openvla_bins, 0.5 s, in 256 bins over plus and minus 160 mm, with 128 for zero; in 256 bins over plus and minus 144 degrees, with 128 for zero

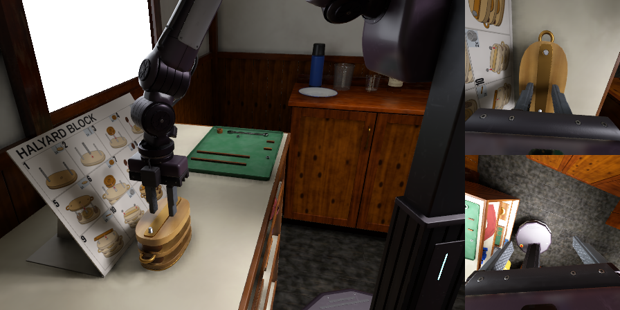R 558 -422 1202, 0 91 42, 98 -8 16, 110. L -149 114 718, 0 90 43, 97 11 -23, 33. Base. Camera 1371, 0 -91 -42

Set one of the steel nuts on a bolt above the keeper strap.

129 128 128 128 128 128 255 146 83 180 128 126 127 77 128 128 128
